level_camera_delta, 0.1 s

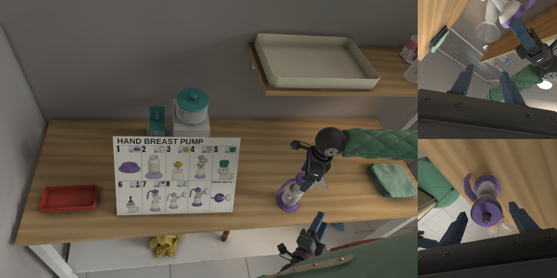R 445 838 546, 0 100 0, 27 0 96, 78. L 471 840 389, 55 -15 82, -50 -85 17, 50. Base. Camera 1014, 10 77 63, 99 -12 0

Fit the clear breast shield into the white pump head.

R500499500 L500500500 B500500500
